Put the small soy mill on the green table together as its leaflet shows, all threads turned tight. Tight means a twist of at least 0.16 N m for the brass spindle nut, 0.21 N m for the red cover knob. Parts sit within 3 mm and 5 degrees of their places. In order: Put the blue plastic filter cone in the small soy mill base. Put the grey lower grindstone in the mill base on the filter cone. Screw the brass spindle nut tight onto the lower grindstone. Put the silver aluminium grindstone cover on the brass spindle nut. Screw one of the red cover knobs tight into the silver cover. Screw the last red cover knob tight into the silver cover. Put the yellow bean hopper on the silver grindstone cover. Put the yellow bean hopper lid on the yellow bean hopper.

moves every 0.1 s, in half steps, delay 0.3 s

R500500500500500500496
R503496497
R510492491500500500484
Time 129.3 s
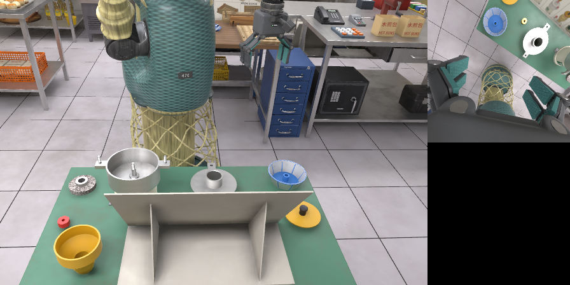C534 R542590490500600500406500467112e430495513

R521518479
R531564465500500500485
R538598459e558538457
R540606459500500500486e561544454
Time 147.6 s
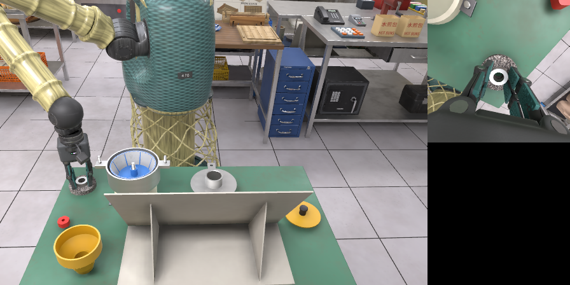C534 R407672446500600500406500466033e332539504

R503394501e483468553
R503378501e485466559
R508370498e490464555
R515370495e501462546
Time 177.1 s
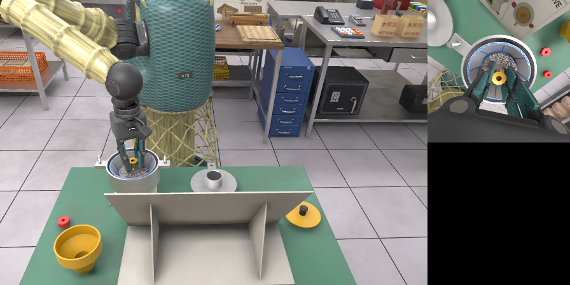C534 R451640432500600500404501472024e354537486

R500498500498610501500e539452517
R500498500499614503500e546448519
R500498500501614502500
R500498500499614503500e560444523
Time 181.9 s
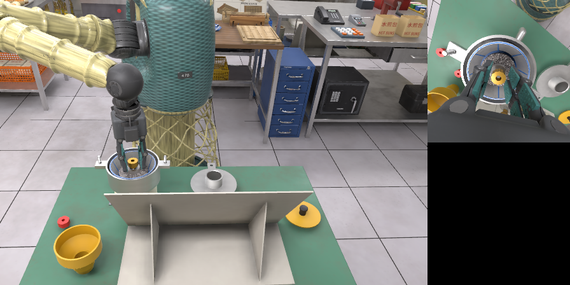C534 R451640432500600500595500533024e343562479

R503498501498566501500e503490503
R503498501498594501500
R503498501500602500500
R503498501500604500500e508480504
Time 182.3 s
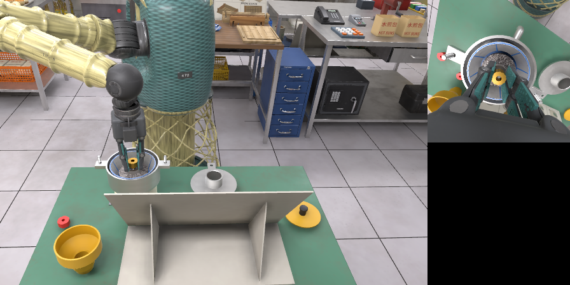C534 R451640432500600500599500510024e344561479

R503498501498604501500
R503498501498604501500e508478506
R503498501498604501500
R503498501500604500500e510476505
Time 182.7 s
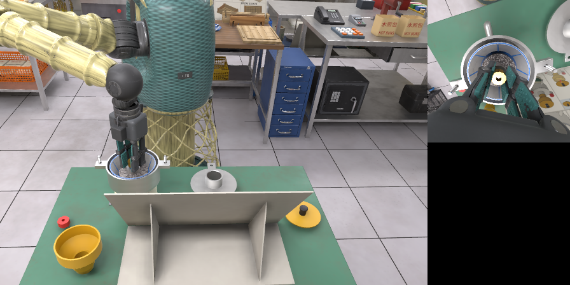C534 R451640432500600500578500438024e345556480

R503498501500604500500
R503498501498604501500e513470509
R503498501498606501500
R503498501498604501500e515472508
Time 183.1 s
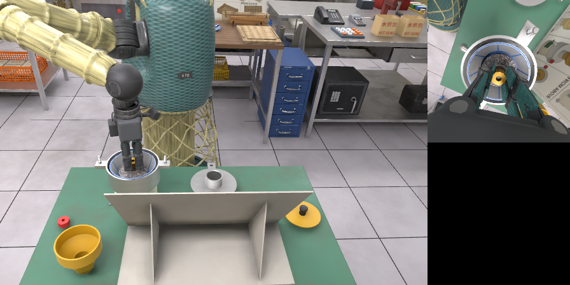C534 R451640432500600500512500401024e347551482

R503498501500604500500
R503498501500606500500e519466509
R503498501499608503500e522464510
R503498501498610501500
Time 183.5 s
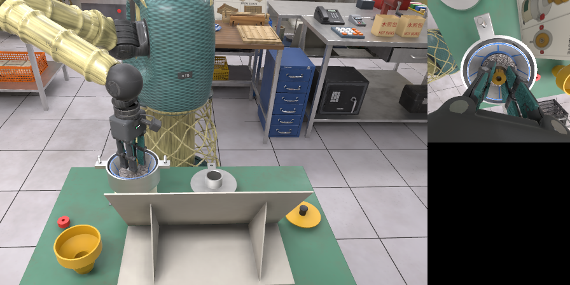C534 R451641432500600500438501422024e350544484

R503498501498608501500e528458515
R503498501501608502500
R503498501500610500500e534456515
R503498501500612500500
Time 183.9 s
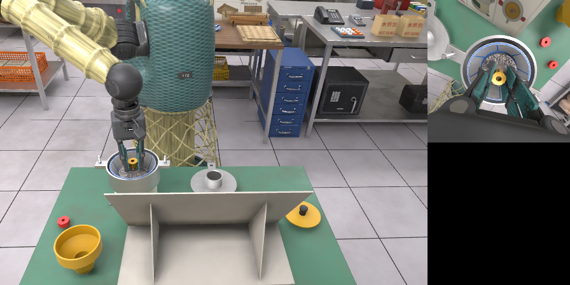C534 R451641432500600500400500492024e356536486

R503498501500614500500e545450517
R503498501499614503500e550448520
R503498501499614503500
R503498501500614500500e564444524
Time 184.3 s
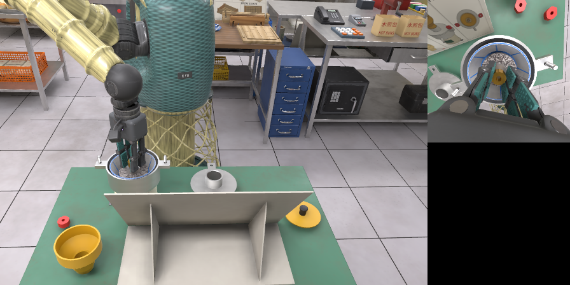C534 R451641432501600500427500569024e364525490

R503498501500606500500e561450523
R503498501499566503500
R503498501501524502500
R503498501500504500500
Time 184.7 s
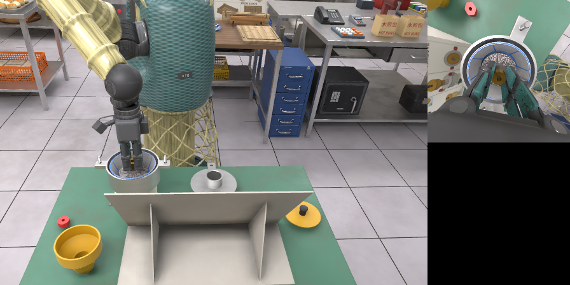C534 R451641432501600500502500600024e376514495

hold
hold
R503498501500498500513
R501500502500490500500e486508496
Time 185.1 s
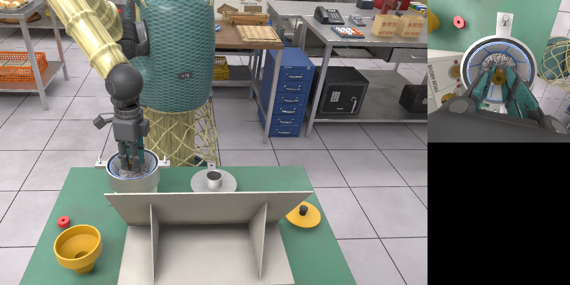C534 R451641432500600500514500599024e380512496

R501500502500452500500e462528486
R500500500502410499500
R499500498502390499500e435556474
R500500500500386500500
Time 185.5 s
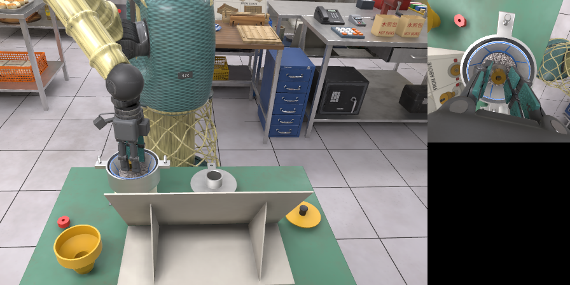C534 R452641432500600500498500600037e376515495

R501500502500386500500e445556477
R503498501502386499500
R500502500502388499500e456554480
R500502500502390499500
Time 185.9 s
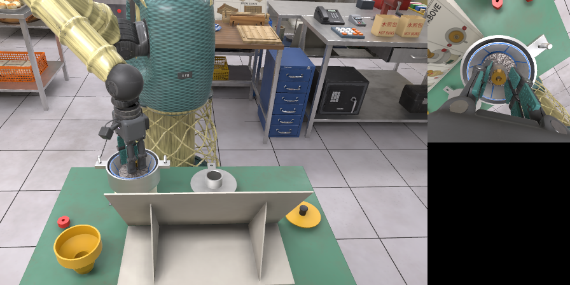C534 R451640432500600500424500565037e363526490

R500500500500392500500e466546485
R503498501500392500500
R503500501502392499500e473542487
R502500499502392499500
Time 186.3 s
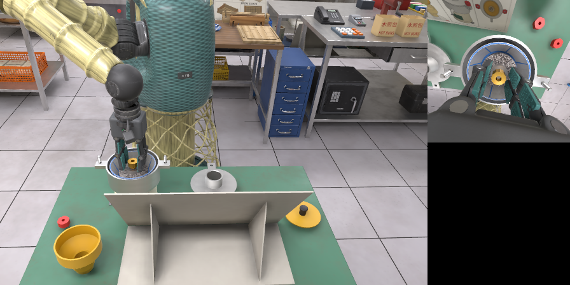C534 R451641432500600500401500488037e355537486

R500500500500394500500e478538490
R501498502500396500500
R501500502502398499500e482532491
R502500499502396499500
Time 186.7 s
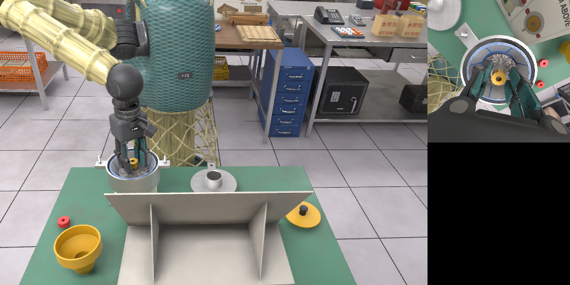C534 R451641432500600500441500420037e350545483

R500500500500396500500e487530491
R500498500500396500500
R501500502502398499500e489526493
R502500499502398499500
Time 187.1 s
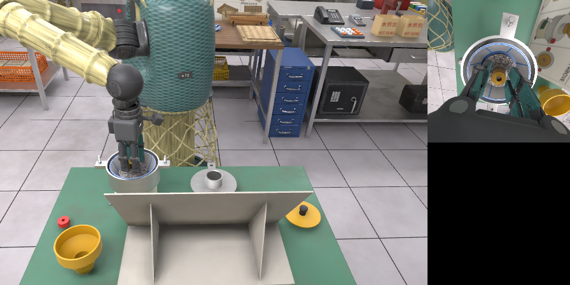C534 R451640432500600500515500401037e347551482

R502500499500398500500e489528493
R501500502499396498500
R501500502502396499500
R500498500500396500500e494520495
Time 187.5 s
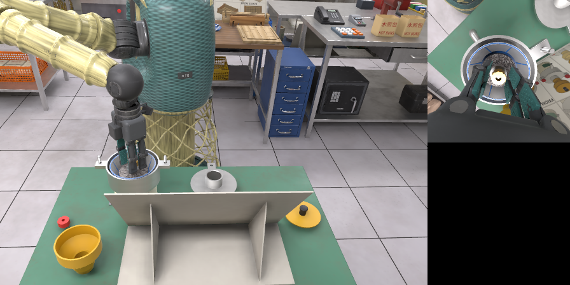C534 R451640431500600500579500439037e345557480

R502500499500398500500
R501500502502398499500e492524494
R501500502502396499500
R503500501500412500500
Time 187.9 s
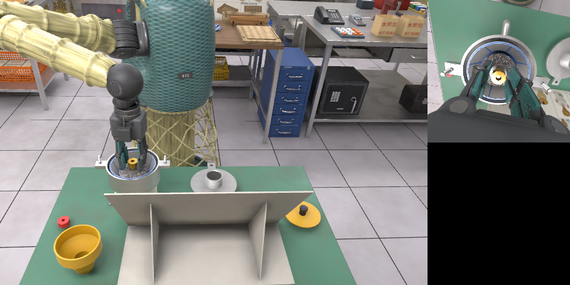C534 R451641431500600500599500513037e344561479

R503498501500452500500
hold
R500500500
hold
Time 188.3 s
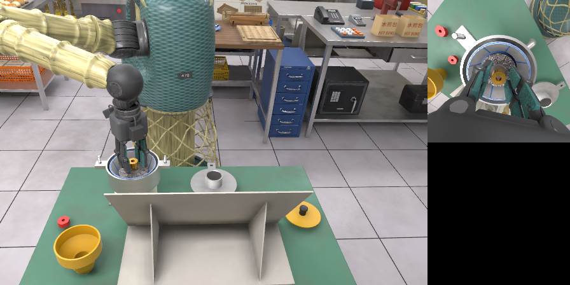C534 R451640432500600500575500566037e343564478

R500500500500500500463
hold
hold
hold
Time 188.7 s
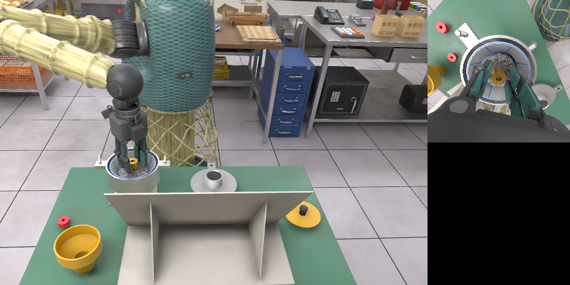C534 R451641432500600500574500567037e343564478

hold
hold
R503498501500516500500
R503498501500556500500e501494502
R503498501498590501500
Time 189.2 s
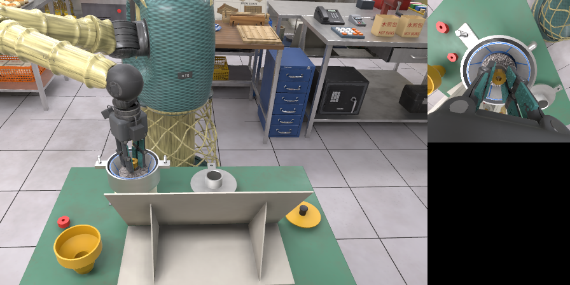C534 R451641432500600500575500567024e343564478

R503498501498602501500e502482506
R503498501498604501500
R503498501498604501500e506482505
R503498501498604501500
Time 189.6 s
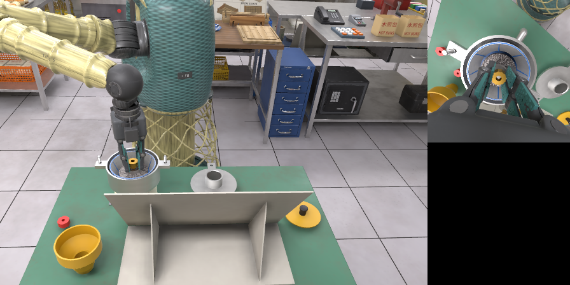C534 R451641432500600500599500516024e343561479

R503498501500604500500e508476506
R503498501500604500500e508476506
R503498501499604503500e509480503
R503498501501604502500
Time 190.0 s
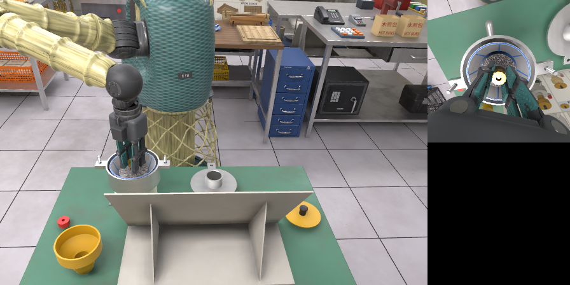C534 R451641432500600500581500442024e345557480

R503498501500604500500
R503498501498604501500e513472507
R503498501499604503500
R503498501500604500500e513472509
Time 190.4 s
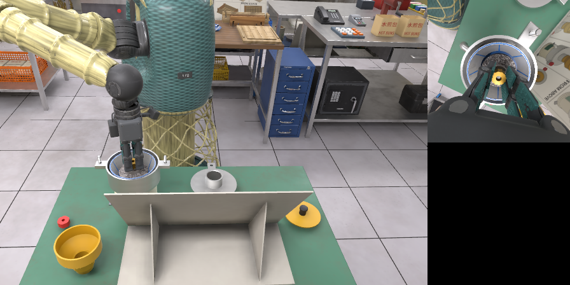C534 R451641432500600500516500401024e347552482

R503498501500604500500
R501498502498604501500e516468510
R503498501498604501500
R503498501500606500500e522466510
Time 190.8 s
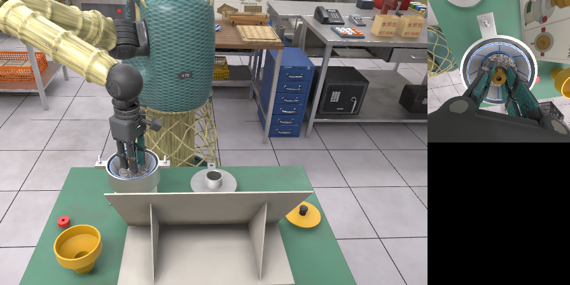C534 R451641432500600500442500419024e350545483

R503498501500608500500
R503498501498608501500e527460513
R501498502499608503500
R501498502500610500500e534456515
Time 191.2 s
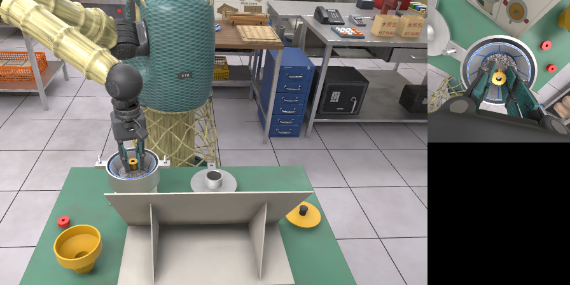C534 R451641432501600500401501485024e355537486

R501498502500610500500e539454517
R503498501501610502500e546450519
R503498501501616502500e552448520
R499498498501596502500
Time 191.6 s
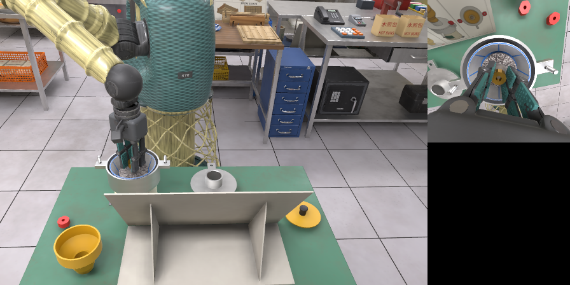C534 R451641432501600500420500561024e362528489

R501498502500550500500
R501498502498516501500
hold
hold
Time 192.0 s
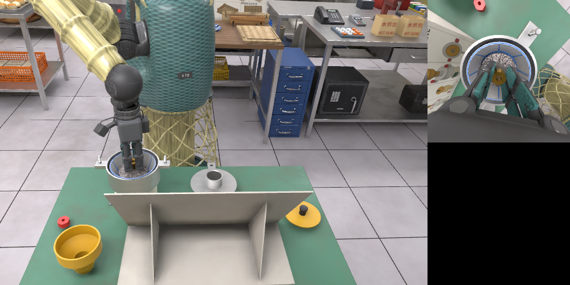C534 R451641432500600500472500596024e370519492

R500498500500500500513
hold
hold
hold
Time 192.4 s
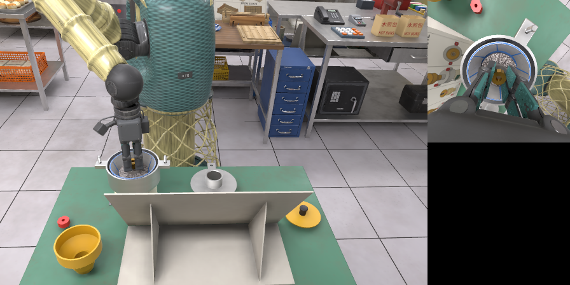C534 R451641432500600500473500596026e371519493

hold
hold
R501468502e490496509
R503438501500494500503e481490520
R512430505500468500500e478498515
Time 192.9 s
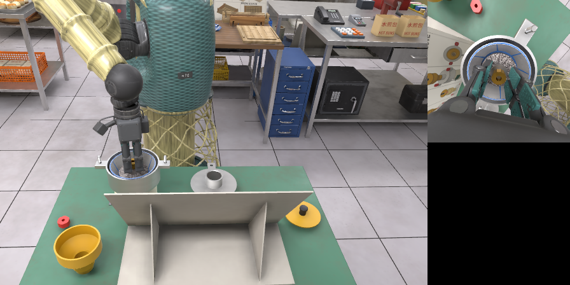C534 R451641432500600500473500596037e371519493

R525440507500440500507e480512502
R542458508502426499500e492518488
R556474512503424501504e507520475
R564482516501424502500e518520469
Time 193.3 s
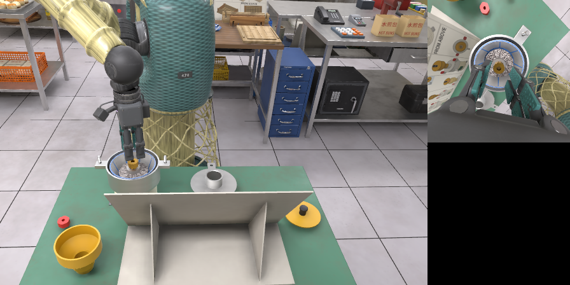C534 R454628433500600500452500588044e366519496

R565486515500424500505e522518470
R564492518501424497500e524520468
R564498516501424497505e525522467
R564506516500424500500e529524466
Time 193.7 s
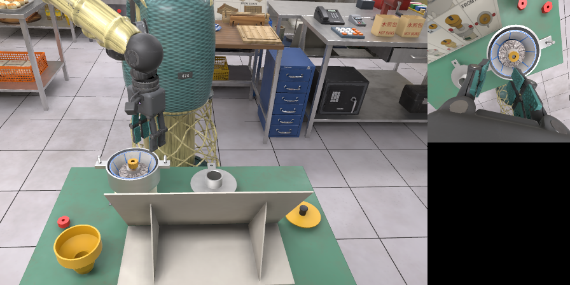C534 R466623435499600500412499547052e369522490

R564510516500424500505e532526463
R562516517502426499500e532528463
R557522516501426497504e532530463
R557528514499424498500e533532465
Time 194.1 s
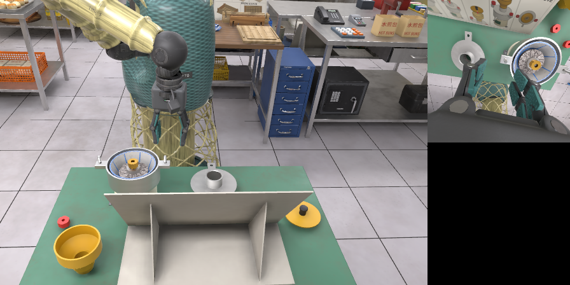C534 R480623439499600500400499491062e376527483

R557530514499424498504e537534464
R557536516502424499500e539536463
R555540515502424499504e541538462
R553544515500424500500e539540465
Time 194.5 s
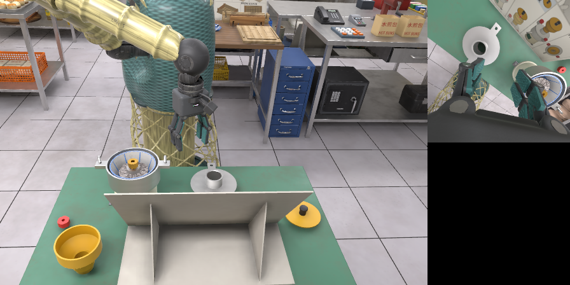C534 R493629442500600500421500439070e384534475

R548546514499426498503e536542466
R541554512499430498500e532546467
R531562507499436498500e526548469
R516560505502450499500
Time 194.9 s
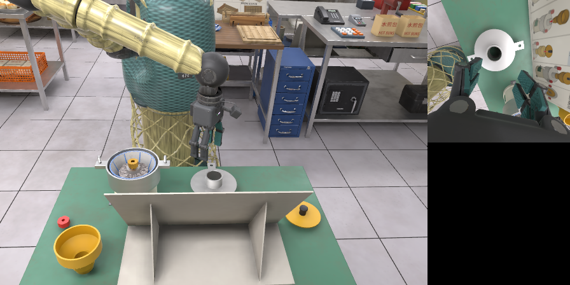C534 R504638445499600500467500406076e393543467

R505550503500466500500
R501528502499482498500
hold
R500500500
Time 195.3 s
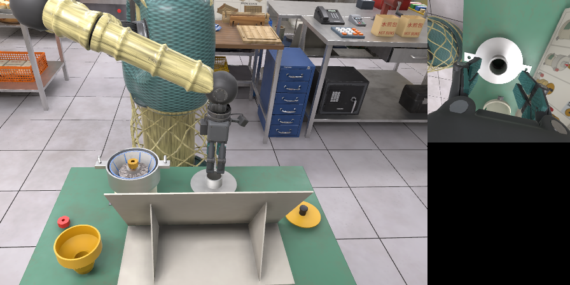C534 R508651446499600500505500400076e398551461

R500500500
hold
hold
R501522502
R501546502e509522489
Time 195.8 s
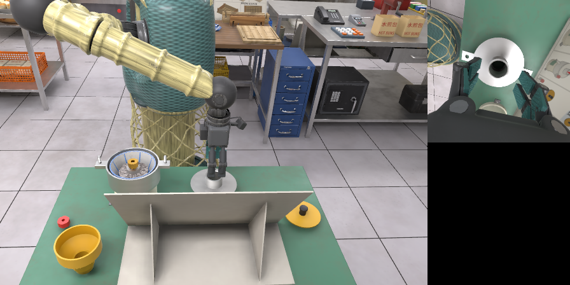C534 R508652446500600500508500400076e397552461

R500556500e509528487
R500550500e509524489
R501538502e508518491
R501526502e505512494
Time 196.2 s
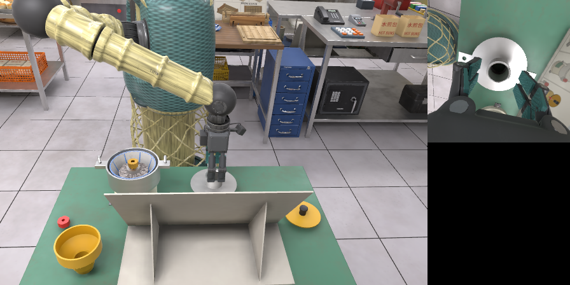C534 R508660446500600500508500400076e399556459

R500514500
hold
hold
R501498502500500500460
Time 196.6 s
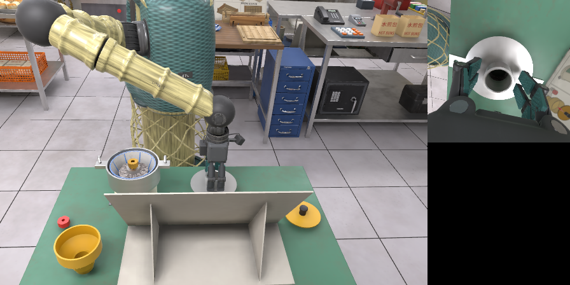C534 R508666446500600500508500400076e400558458

R500500500500500500460
R500500500500500500460
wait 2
R500500500500500500460
R500500500500500500460
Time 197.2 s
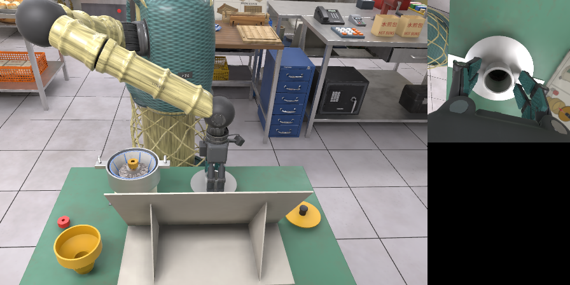C534 R508666446500600500508500400073e400558458

R500500500500500500490
R500500500500500500490
R500500500500500500490
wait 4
R500470500500506500500
R500436500500516500500e490466516
R503400501498526501500e484450524
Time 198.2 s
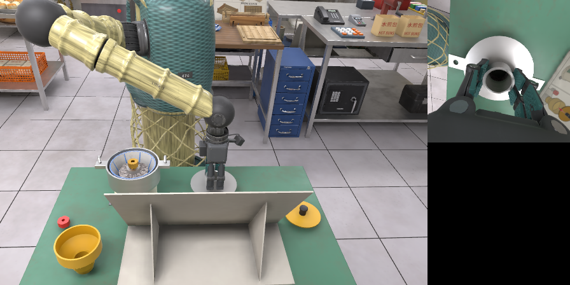C534 R508666446500600500508500400051e400558458

R503380501498534501500e484442530
R499374498500540500500e483436534
R491376497500544500500e478436538
R470384492500552500500e465440542
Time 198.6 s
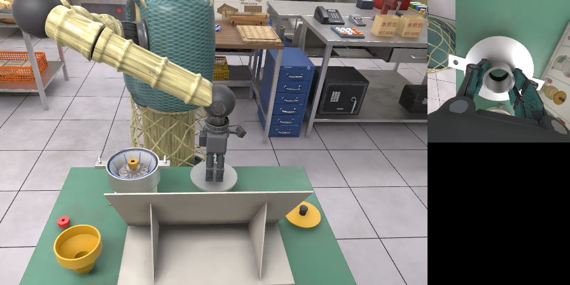C534 R508652446500600500493500400051e397549462

R448394487500560500500e448446548
R420414479500564500500e429456549
R402436474498566501500e418470546
R391460473499564503500e411482544
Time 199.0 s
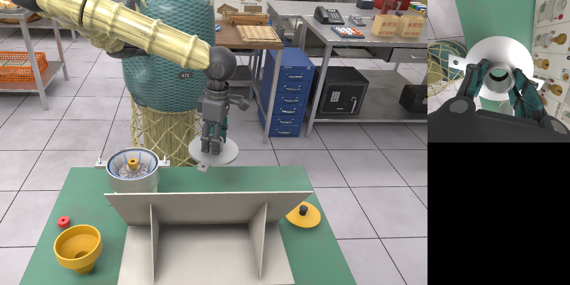C534 R504627445500600500458500409051e389536471

R387474472501562502500e411492544
R384486471500560500500e413500544
R384490469500558500500e415504543
R389496472501556502500e422508539
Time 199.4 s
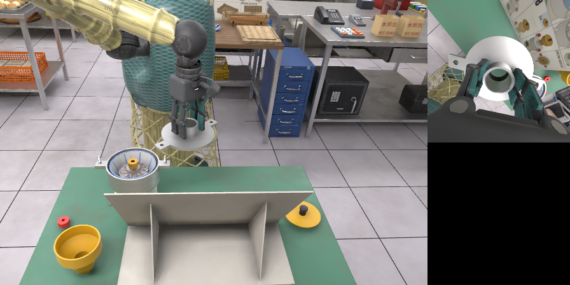C534 R482616439500600500421500439051e370532481

R402504476499552503500e435510533
R436518484499538503500
R469526493501522502500
R491518499500510500500
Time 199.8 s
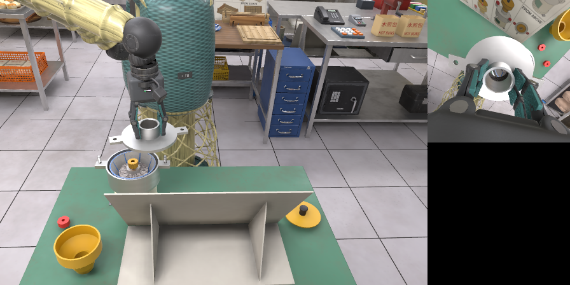C534 R458615433500600500402501478051e353534489

R500502500498504501500
R501494502
R501494502500500500500
hold
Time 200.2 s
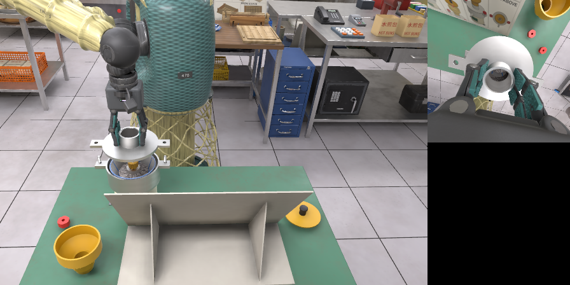C534 R451621431500600500400500493051e350536490

hold
hold
hold
hold
